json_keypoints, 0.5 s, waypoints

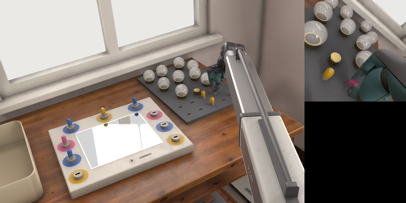R 617 -694 822, 0 0 -100, 84 -55 0, 0, tips 15 38 121, 16 64 122, 6 34 82, -9 30 74, -17 31 65. Base. Camera -5 374 1566, 57 -62 -54, -78 -62 -10
{"arm": {"points": [617.0, -694.5, 942.0, 608.7, -688.6, 822.0, 625.5, -699.5, 822.0], "thumb": [15.2, 38.2, 121.3], "index": [15.5, 63.6, 122.4], "middle": [6.3, 34.1, 82.1], "ring": [-8.5, 30.1, 74.0], "little": [-16.7, 31.0, 64.9]}, "base": [0.0, 0.0, 0.000]}

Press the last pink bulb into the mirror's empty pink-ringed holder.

{"arm": {"points": [617.3, -691.8, 959.8, 608.8, -685.8, 839.9, 625.8, -696.8, 839.8], "thumb": [17.2, 52.5, 116.2], "index": [17.5, 52.0, 119.5], "middle": [6.4, 32.4, 75.0], "ring": [-8.3, 28.1, 66.7], "little": [-16.3, 30.1, 59.3]}}
